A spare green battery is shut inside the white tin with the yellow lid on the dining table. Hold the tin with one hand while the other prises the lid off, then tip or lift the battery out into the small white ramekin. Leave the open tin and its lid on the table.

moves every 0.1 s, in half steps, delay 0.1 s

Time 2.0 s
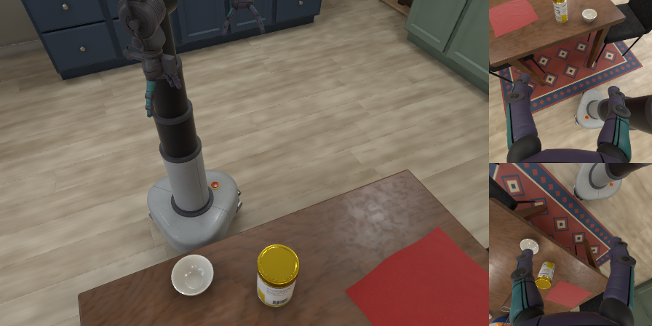C550 R453609388500600500537500593083t500450596i508549597m492549597e447511393 L493611458502568426400508505083t500550596i508451597m492451597e511544526

hold
R500502500 L500502500
R500510500e500510500 L500510500e500510500
R500520500e497520501 L500520500e500520500
R500528500e497530501 L500528500e500530500
R500536500e500536500 L500536500e500538500
R500546500e507546498 L500546500e503546499
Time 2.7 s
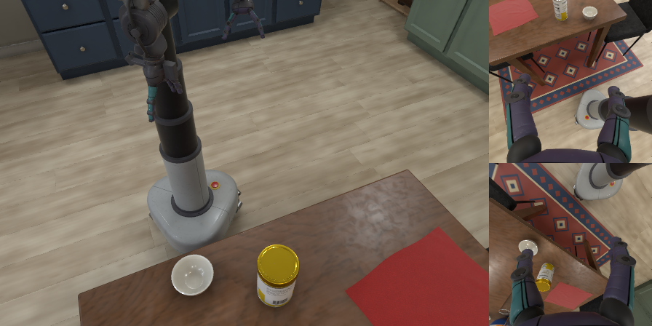C550 R453613388500600500537500593083t500450596i508549597m492549597e447516393 L493615458502568426400508505083t500550596i508451597m492451597e511548526

R500552500e511550498 L500552500e503552499
R500548500e509548499 L500548500e503550499
R500542500e504542500 L497542501e500544500
R497538501e500538500 L497538501e500538500
R497538501e500540500 L500538500e500538500
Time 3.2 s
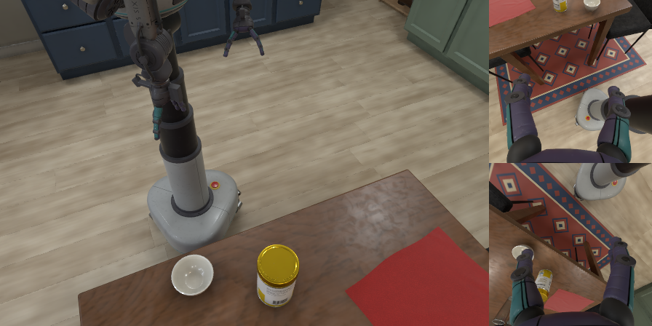C550 R454626388500600500537500593083t500450596i508549597m492549597e449528392 L493628458502568426400508505083t500550596i508451597m492451597e512561526

R500538500e497538501 L500538500e500538500
R500540500e500542500 L500540500e500542500
R500540500e500540500 L500540500e500540500
R500538500e497540501 L500538500e500538500
R500540500e498540499 L500540500e500540500
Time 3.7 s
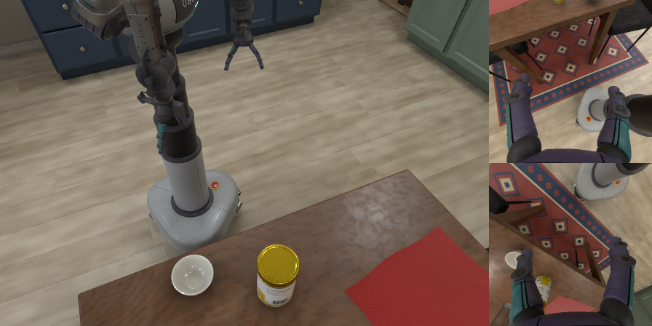C550 R453637388500600500537500593083t500450596i508549597m492549597e449539392 L493638458502568426400508505083t500550596i508451597m492451597e512572526

R500540500e498540499 L498540499e500540500
R500542500e500542500 L500540500e500542500
R500542500e500542500 L500542500e500542500
R498542499e500542500 L499542502e500542500
R500540500e500542500 L499542502e500542500
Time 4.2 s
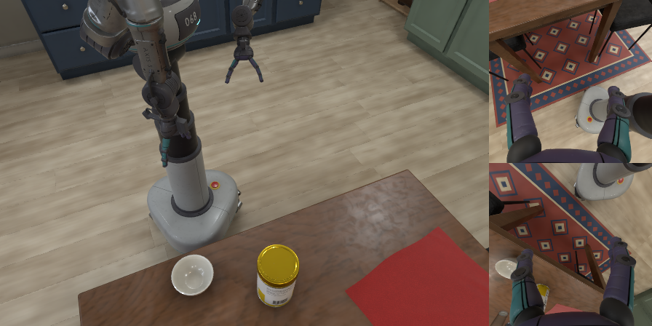C550 R453648388500600500537500593083t500450596i508549597m492549597e449550392 L493650458502568426400508505083t500550596i508451597m492451597e512583526

R499540502e500540500 L500540500e500540500
R500540500e500540500 L500540500e500542500
R500540500e500540500 L498540499e500540500
R500540500e498540499 L498540499e500540500
R500540500e500542500 L500540500e500542500
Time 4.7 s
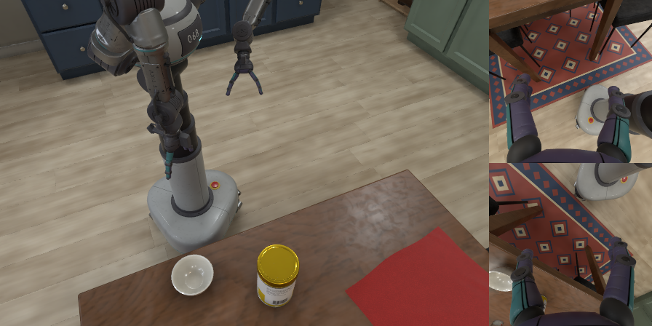C550 R453659388500600500537500593083t500450596i508549597m492549597e449561392 L493661458502568426400508505083t500550596i508451597m492451597e512594526

R498538499e497538501 L500538500e499538502
R500532500e489532502 L500530500e497530501
R499520502e484524502 L500520500e497520501
R499510502e491512501 L500510500
Re500504500
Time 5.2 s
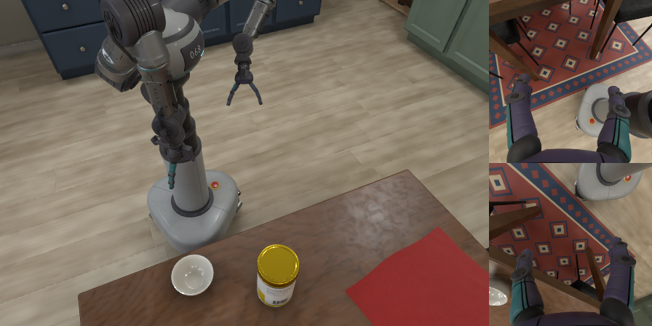C550 R453668388500600500537500593083t500450596i508549597m492549597e447570393 L493669458502568426400508505083t500550596i508451597m492451597e511603526

hold
hold
R512504502504508495500
R527508508509518488500
R540510513513528483500
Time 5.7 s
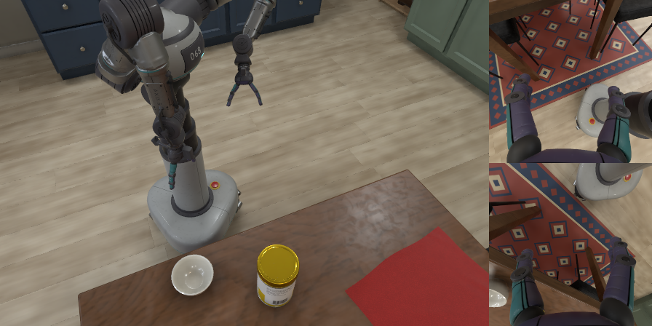C550 R454669388501600501539499592083t500450596i508549597m492549597e447571392 L493670458502568426400508505083t500550596i508451597m492451597e511603526

R549510517517534479500
R559512520521542474500
R567512521524548471500
R568508517528552472500
R566504517530552473500
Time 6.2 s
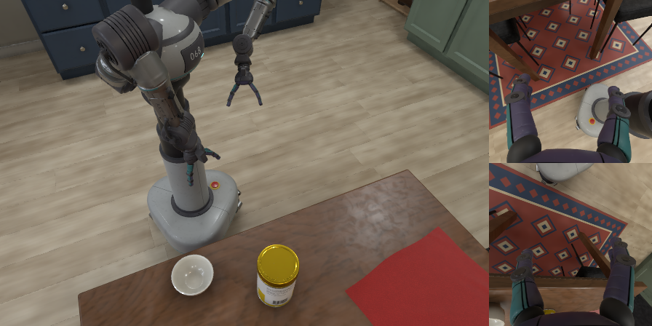C550 R469672393524596513565474571083t500450596i508549597m492549597e445577384 L493670458502568426400508505083t500550596i508451597m492451597e511603526

R562502511531552475500
R559500508531552475500e477548455
R557496502533554476500e474552456
R553496497535552477500e476552463
R549496489535552477500e474554467
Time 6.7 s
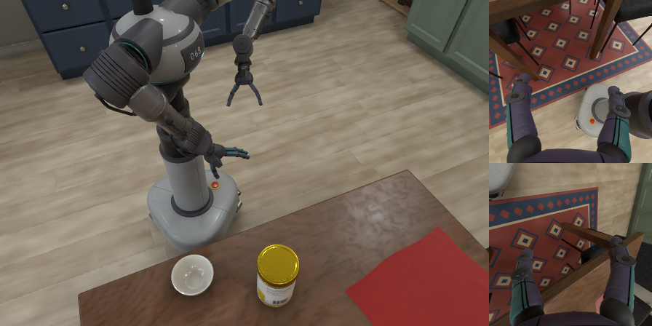C550 R486672396554582520579443522083t500450596i508549597m492549597e440588372 L493670458502568426400508505083t500550596i508451597m492451597e511603526

R546494485535552477500
R540492479535552477500
R536492473535552477500
R532494467536550477500
R529494462536550477500
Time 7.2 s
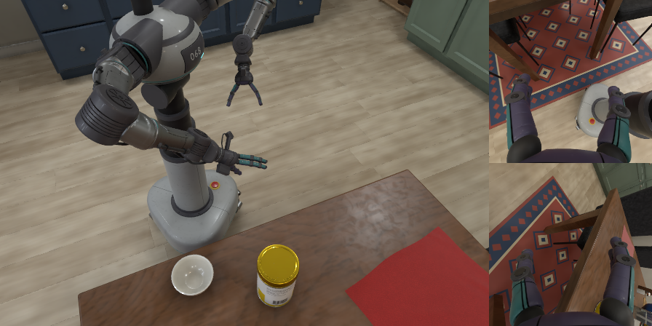C550 R498670391577562511562430465083t500450596i508549597m492549597e433603365 L493670458502568426400508505083t500550596i508451597m492451597e511603526

R523494455535550477500
R517492451535550475500
R510492446533550474500
R505494442533550474500
R500496438532550472500
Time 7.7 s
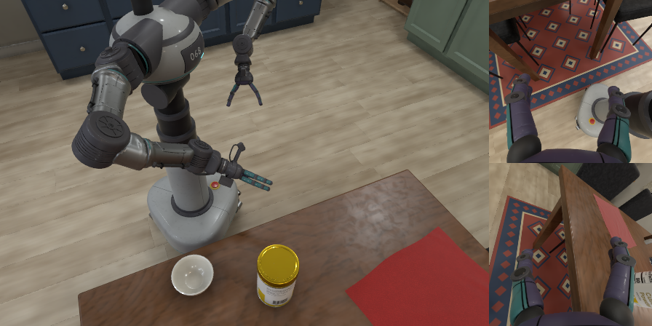C550 R504668378589544489520439423083t500450596i508549597m492549597e427615363 L493670458502568426400508505083t500550596i508451597m492451597e511603526

R493496433531550469500
R485496428532550467500
R477496425530550466500
R469498424526550465500
R465498424524548466500
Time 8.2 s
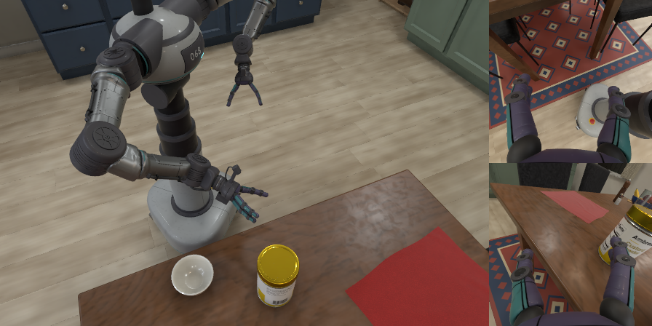C550 R502667359587526457466467412083t500450596i508549597m492549597e424621362 L493670458502568426400508505083t500550596i508451597m492451597e511603526

R464498431520542469500
R467498440517536472500
R473498453513530477500
R479498466508522484500
R486500480504512491500
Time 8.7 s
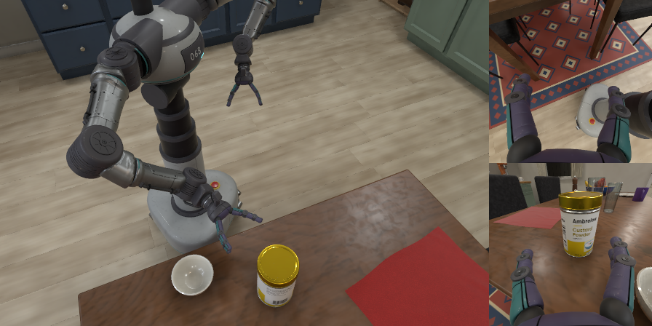C550 R493666341571514431431496428083t500450596i508549597m492549597e421623363 L493670458502568426400508505083t500550596i508451597m492451597e511603526

hold
R500498500
hold
hold
hold
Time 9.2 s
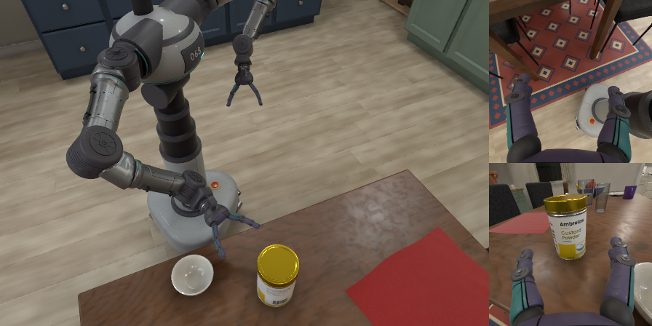C550 R491666339568512428427500431083t500450596i508549597m492549597e421623363 L493670458502568426400508505083t500550596i508451597m492451597e511603526

hold
R512504492
R525508480
R538510467
R546512458
R550510453
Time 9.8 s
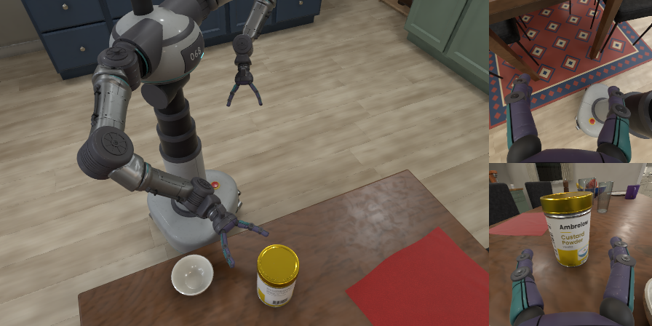C550 R497668333568512428427500431083t500450596i508549597m492549597e426624363 L493670458502568426400508505083t500550596i508451597m492451597e511603526

R548508452
R542506458
R532504465
R522502476
R514500486
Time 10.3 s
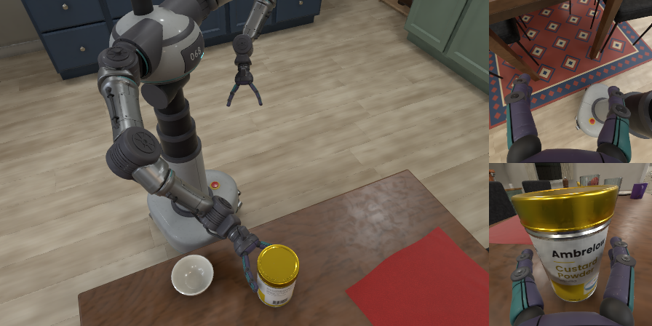C550 R508670322568512428427500431083t500450596i508549597m492549597e438627366 L493670458502568426400508505083t500550596i508451597m492451597e511603526

R507498494
hold
R500500500
R500500500
hold
Rt500502500i500498500m500498500
Rt500505500i500495500m500495500
hold
Rt500504500i500496500m500496500
Rt500504500i500496500m500496500
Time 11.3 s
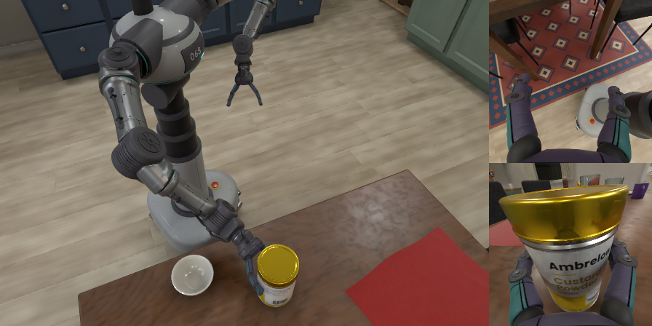C550 R509670321568512428427500431077t500455596i508544597m492544597e441628367 L493670458502568426400508505083t500550596i508451597m492451597e511603526

Rt500504500i500496500m500496500
Ri500496500m500496500
Rt500508502i500493501m500493501
Rt500528501i500479502m500479502
Rt500544493i500465498m500465498
Rt500547489i500461496m500461496
Rt500547487i500460494m500460494
Ri500459494
Rm500459494
hold
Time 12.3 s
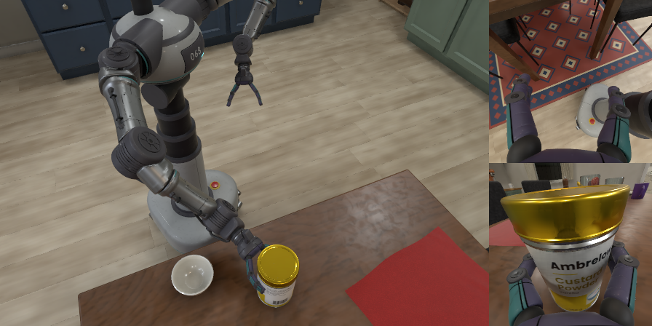C550 R509670321568512428427500431070t500460597i508541597m492541597e441628367 L493670458502568426400508505083t500550596i508451597m492451597e511603526

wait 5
R500498500
R502492507502498501500
R502484516500496500500
R504476529500490500500
R506474545500482500500
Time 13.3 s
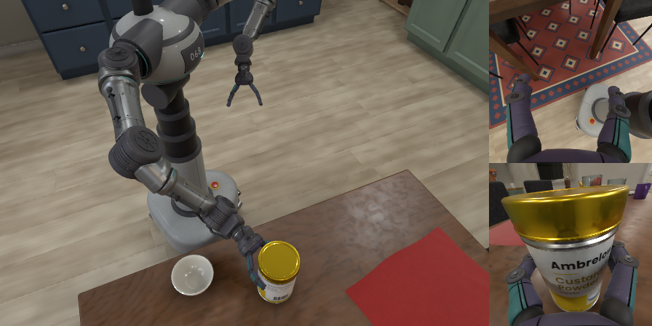C550 R510668323570513429429500430070t500460597i508541597m492541597e440627366 L493670458502568426400508505083t500550596i508451597m492451597e511603526

R511474566500474500500e472486489
R515474583500466500500
R518478599500458500500 L505498498496500500500
R518484610500452500500 L514496492493502502500
R520488615500450500500 L527494487486502503500
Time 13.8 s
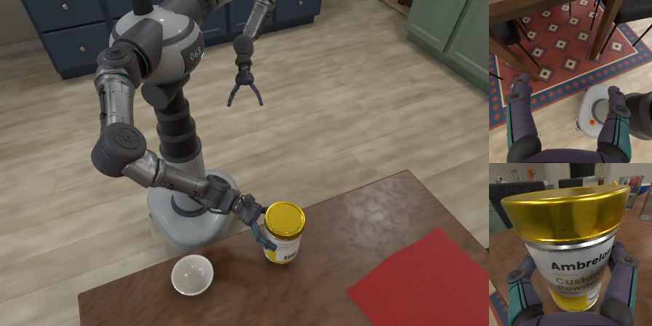C550 R514662345587513453453500412070t500460597i508541597m492541597e433622364 L494670457501566425400508505083t500550596i508451597m492451597e511604527

R521488613500450500500 L536492479481504506500
R521490613500450500500 L549490472474504505500
R520492610501452498500 L560488465468506505500
R520494606501454498500 L567486464465506508500
R521496602500456500500 L572486463465506508500
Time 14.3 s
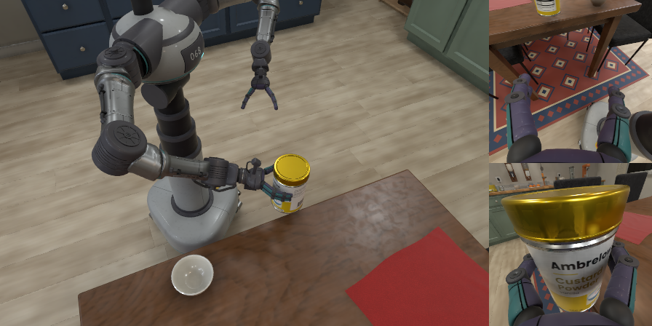C550 R520660375599512496496500400070t500460597i508541597m492541597e433621364 L507667450495548412400505509083t500550596i508451597m492451597e509615534

R520496600500458500500 L574486462463506507500
R518496594500460500500e531510510 L572486463463504507500e490582470
R515496583500464500500 L564486467465504508500
R513496571500470500500 L554486469470504506500
R510498557500476500500 L542490475477502504500
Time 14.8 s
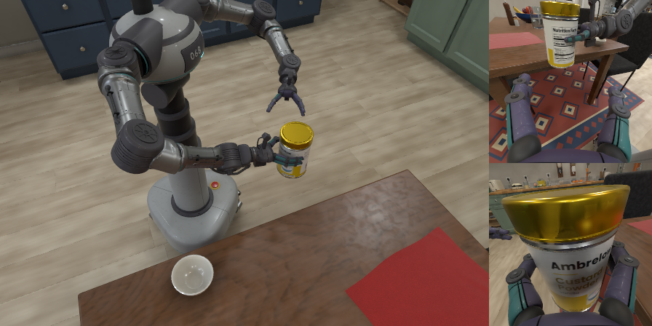C550 R525659400594513531532500405070t500460597i508541597m492541597e442623366 L525663440488517402401501513083t500550596i508451597m492451597e506638531

R508496541500482500500 L531492482483502504500
R504498523500490500500 L516496491490502503500
L505498498
hold
R498496499
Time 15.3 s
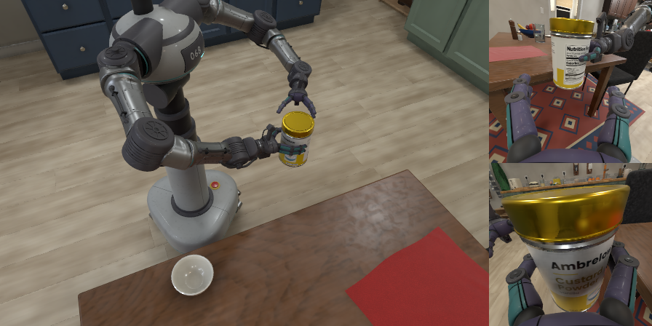C550 R526659408590513542542500409070t500460597i508541597m492541597e446623368 L531662437486507401401500514083t500550596i508451597m492451597e507643523

hold
hold
hold
L498508489
L497518475
L495526462
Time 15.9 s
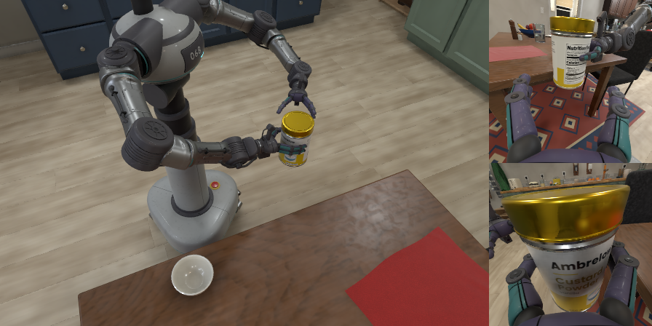C550 R526659408590513541542500409070t500460597i508541597m492541597e446623368 L530663436486507401401500514083t500550596i508451597m492451597e507643522

L493530452
L492528443
L492524437501498498500
L490514436
L490508441
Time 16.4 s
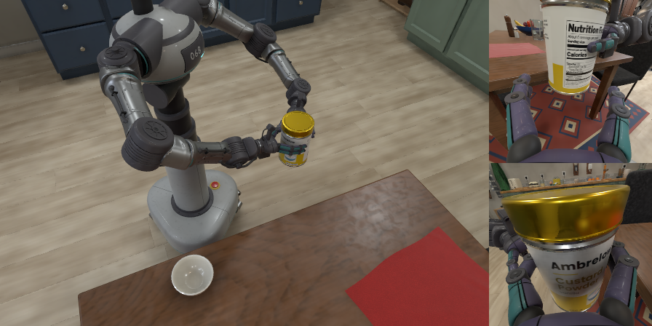C550 R526659408590513541542500409070t500460597i508541597m492541597e446623368 L529670422486507401401500514083t500550596i508451597m492451597e506648509

L493504450
L494500459
L496498471
L496500481
hold
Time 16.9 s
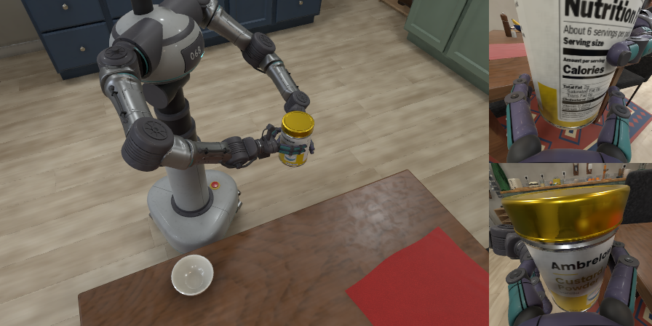C550 R526659408590513541542500409070t500460597i508541597m492541597e446623368 L527671410487507401401500514083t500550596i508451597m492451597e505648496

L499498497
L500498500
hold
Lt500498500i500502500m500502500
Lt500495500i500505500m500505500
Lt500495500i500505500m500505500
Lt500495500i500505500m500505500
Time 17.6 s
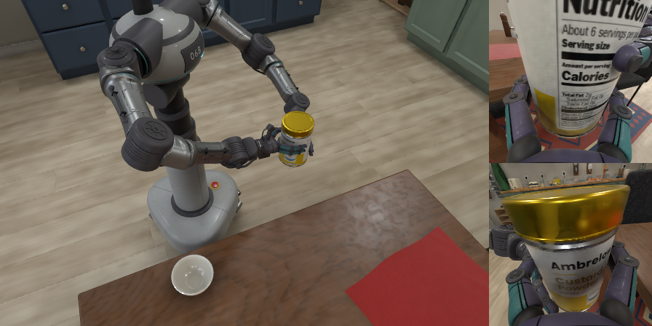C550 R526659408590513541542500409070t500460597i508541597m492541597e446623368 L527671409487507401401500513081t500547596i508454597m492454597e504648495

Lt500496500i500504500m500504500
Lt500496500i500505500m500504500
Lt500501500i500499500m500505500
Lt500484502i500513502m500513502
Lt500465498i500528500m500527500
Lt500451489i500540496m500538496
Li500539495m500539495
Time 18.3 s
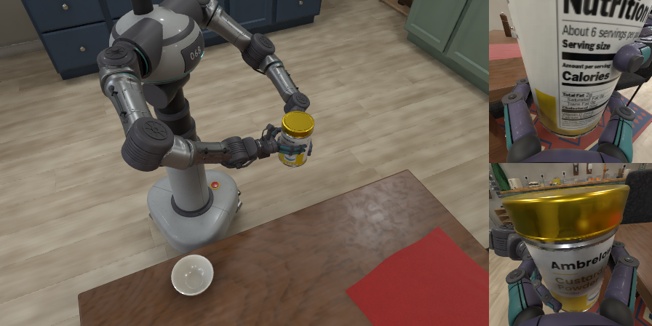C550 R526659408590513541542500409070t500460597i508541597m492541597e446623368 L527671409487507401401500513072t500542597i508459597m492459597e504648495

Lt500453487i500540494m500540494
Li500541494
R499498502500498500500 Lm500541494
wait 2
Rt500531498i500478502m500478502
Rt500504503i500511498m500511498
Rt500492500i500511498m500511498
